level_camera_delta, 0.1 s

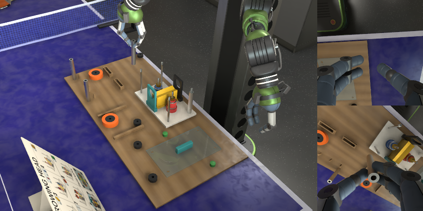R -82 649 1084, 4 100 -1, 96 -4 -28, 5, tips 0 -10 144, 12 12 146, -12 12 146. L 321 721 736, 0 100 0, 41 0 -91, 22, tips 0 20 145, 12 -19 147, -12 -19 147. Base. Camera 901, 1 66 75, 100 -2 0

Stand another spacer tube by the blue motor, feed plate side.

R526510491500490499495t500514493i500486494m500488495 L500500500500500500499t500500500i500500500m500500500
